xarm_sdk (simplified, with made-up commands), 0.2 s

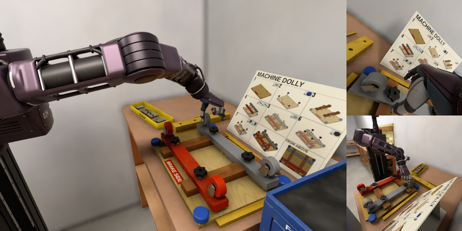R 647 -59 113, 0 0 -100, 97 -24 0, 42, tips 11 2 104, 13 77 106, 6 36 60, -9 34 51, -18 33 46. Base. Camera 288 -640 435, 30 86 -41, 93 -36 -7
arm.set_servo_cartesian([647.0, -59.2, 112.5, -180.0, -0.2, 76.3])
arm.set_gripper_position(443)
arm.move_thumb(11.4, 1.8, 104.4)
arm.move_index(12.9, 76.8, 105.6)
arm.move_middle(5.6, 36.0, 59.6)
arm.move_ring(-8.7, 34.3, 51.1)
arm.move_little(-18.4, 33.2, 46.1)
base.move(0.0, 0.0, 0.0)

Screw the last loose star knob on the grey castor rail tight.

arm.set_servo_cartesian([628.1, -59.2, 161.8, -179.9, -0.2, 76.3])
arm.set_gripper_position(445)
arm.move_thumb(12.3, 1.7, 104.4)
arm.move_index(12.8, 77.0, 105.5)
arm.move_middle(5.6, 36.3, 61.1)
arm.move_ring(-8.7, 34.1, 53.0)
arm.move_little(-17.4, 31.8, 47.8)
base.move(0.2, 0.1, 0.0)
